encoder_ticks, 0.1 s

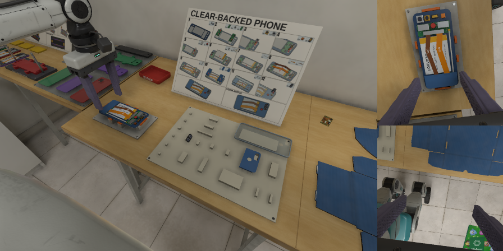R joints 170 58 -122 107 -41 115 -132, 279 -304 1199, 0 0 -100, 0 -100 0, 128. L joints 106 75 -104 88 94 -92 -78, 442 495 919, 0 0 -100, -100 0 0, 75. Torso joints 317. Base. Head 28 46. Camera 141 38 1287, 61 33 -72, 47 -88 0
3977,2703,655,3263,1577,3359,551,128,3257,2906,870,3045,3115,997,1159,75,317,0,0,2048,2367,2570

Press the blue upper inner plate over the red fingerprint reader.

3976,2703,655,3263,1576,3358,551,128,3262,2881,892,3101,3127,976,1240,82,317,0,0,2048,2366,2570
